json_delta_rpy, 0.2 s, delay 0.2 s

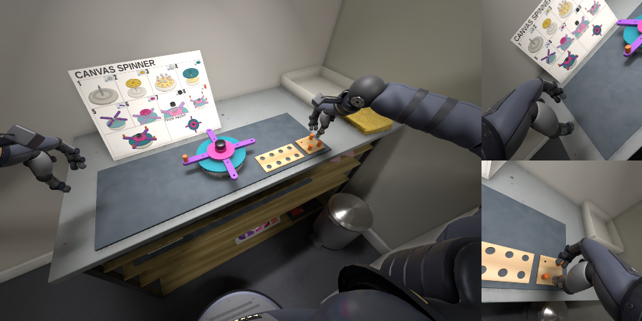R 522 -441 962, 0 0 -100, 98 -20 0, 23, tips 15 28 125, 24 66 125, 6 66 125, -10 40 66, -21 39 59. L 489 260 1035, 0 0 -100, -99 12 0, 49, tips 15 -15 125, 24 -79 125, 7 -79 126, -10 -41 66, -21 -39 59. Base. Camera 125 -26 1360, 64 -22 -74, -32 -95 0

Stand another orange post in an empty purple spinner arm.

{"right": {"position": {"x": 0.1, "y": 0.1, "z": -9.1}}}
